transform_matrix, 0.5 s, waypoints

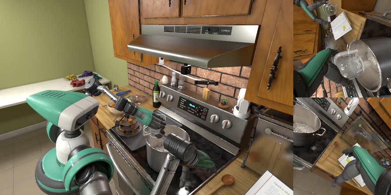R 329 -500 283, 0 0 -100, 100 0 0, 96, tips 15 -12 123, 21 106 124, 4 106 125, -13 107 122, -28 104 102. L 441 -153 265, 79 0 -62, 0 100 0, 86, tips 15 6 125, 21 -95 125, 4 -96 125, -12 -97 122, -28 -88 110. Base. Camera -40 -751 784, 53 74 -42, 81 -59 -3
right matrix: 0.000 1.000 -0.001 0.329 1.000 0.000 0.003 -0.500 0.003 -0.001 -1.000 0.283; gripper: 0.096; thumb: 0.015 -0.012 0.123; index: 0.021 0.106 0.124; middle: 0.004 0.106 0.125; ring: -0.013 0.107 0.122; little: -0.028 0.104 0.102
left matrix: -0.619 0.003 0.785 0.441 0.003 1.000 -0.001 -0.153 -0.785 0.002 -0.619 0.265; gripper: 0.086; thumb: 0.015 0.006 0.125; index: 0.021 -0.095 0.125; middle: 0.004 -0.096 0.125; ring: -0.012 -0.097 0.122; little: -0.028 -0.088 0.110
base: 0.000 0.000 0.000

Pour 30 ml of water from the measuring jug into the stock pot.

right matrix: 0.000 1.000 -0.001 0.329 1.000 0.000 0.000 -0.497 0.000 -0.001 -1.000 0.284
left matrix: -0.620 0.003 0.785 0.441 0.002 1.000 -0.003 -0.151 -0.785 -0.001 -0.620 0.267; gripper: 0.071; thumb: 0.013 -0.039 0.125; index: 0.020 -0.065 0.123; middle: 0.004 -0.076 0.123; ring: -0.011 -0.090 0.122
base: 0.000 -0.019 0.000
